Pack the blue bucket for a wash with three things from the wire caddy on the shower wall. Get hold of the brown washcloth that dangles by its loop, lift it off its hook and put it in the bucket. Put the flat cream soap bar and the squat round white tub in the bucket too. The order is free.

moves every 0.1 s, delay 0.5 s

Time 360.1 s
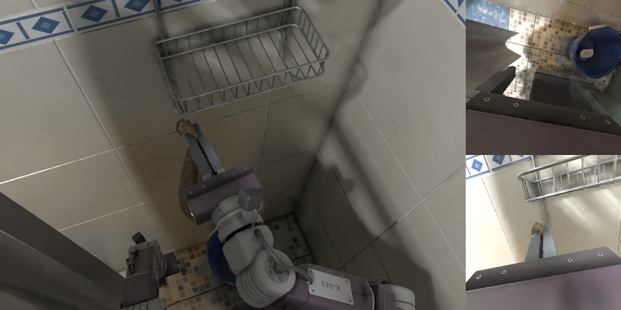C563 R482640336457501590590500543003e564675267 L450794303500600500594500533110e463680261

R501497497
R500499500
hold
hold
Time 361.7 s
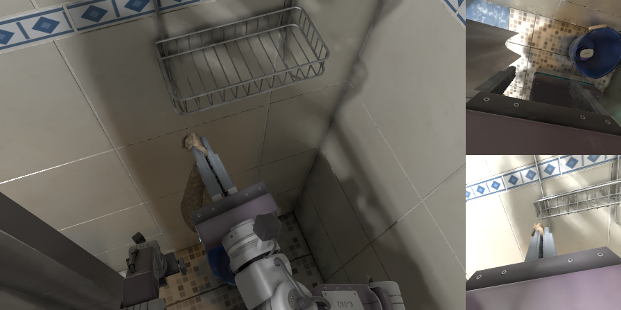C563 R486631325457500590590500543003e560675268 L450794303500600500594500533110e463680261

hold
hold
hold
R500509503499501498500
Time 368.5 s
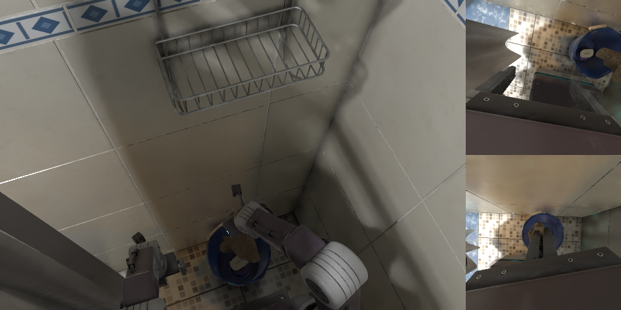C563 R504781344488594532582491556003e545678284 L450794303500600500594500533110e463680261

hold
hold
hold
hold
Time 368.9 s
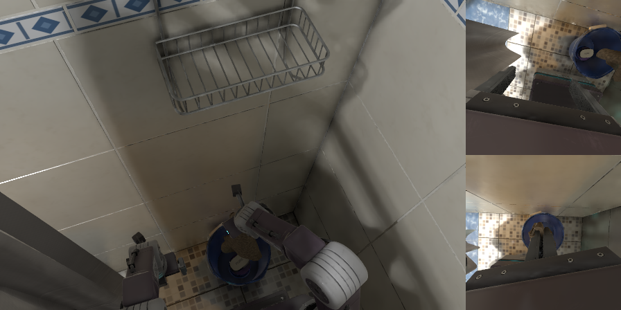C563 R504781344488594532582491556003e545678284 L450794303500600500594500533110e463680261

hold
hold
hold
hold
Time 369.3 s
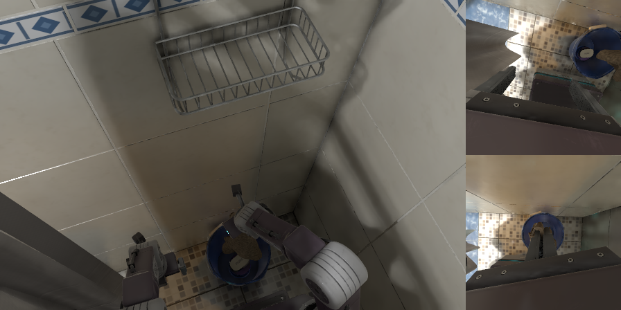C563 R504781344488594532582491556003e545678284 L450794303500600500594500533110e463680261

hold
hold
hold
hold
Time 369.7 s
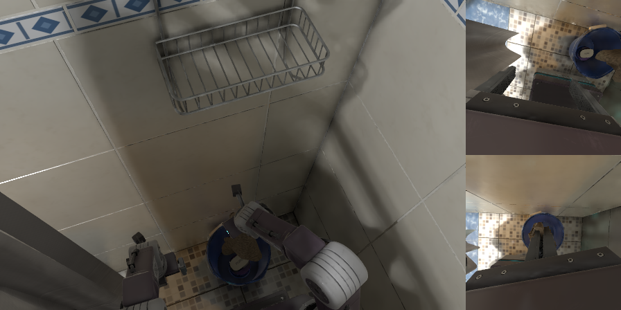C563 R504781344488594532582491556003e545678284 L450794303500600500594500533110e463680261

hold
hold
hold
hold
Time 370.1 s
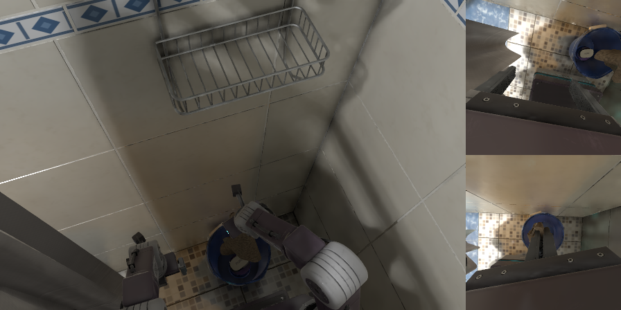C563 R504781344488594532582491556003e545678284 L450794303500600500594500533110e463680261

R500511500499500501500
R499524500499500503500
R499534500499500504500
R499540500498500505500
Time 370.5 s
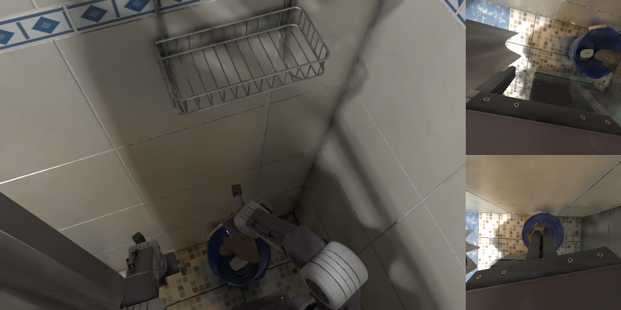C563 R504781344488594532582491556003e545678284 L450794303500600500594500533110e463680261

R499543500498500505500
R499544500498501505500
R497544499498501506500
R498544499498502506500
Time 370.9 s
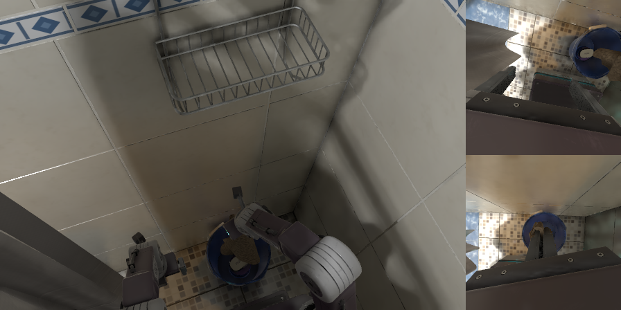C563 R503788344486594531582494556003e543679287 L450794303500600500594500533110e463680261

R498544499498502505500
R499544500499503505500
R499544500499503505500
R499544500499502505500
